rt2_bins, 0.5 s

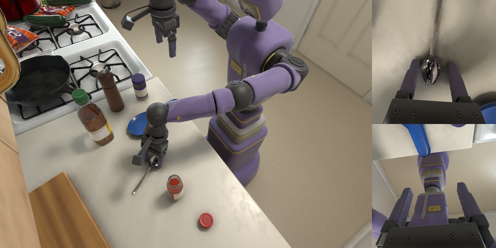R 385 -59 240, 0 0 -100, 0 -100 0, 68. L 561 140 14, 30 16 -94, 48 -88 0, 43. Camera 637 454 661, -30 -48 -82, -85 53 0

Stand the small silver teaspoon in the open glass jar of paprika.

0 128 128 128 128 128 128 0 127 128 130 127 128 129 254
